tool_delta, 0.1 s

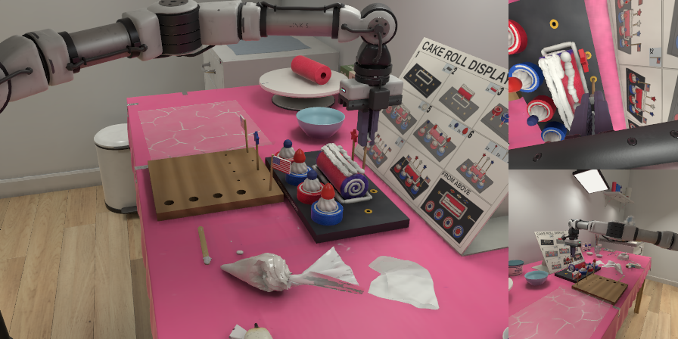R 217 407 915, 0 100 0, 97 0 26, 6. Base. Camera 1280, -1 46 89, 100 1 0

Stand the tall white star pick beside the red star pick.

R500500510500500500494 B500500500
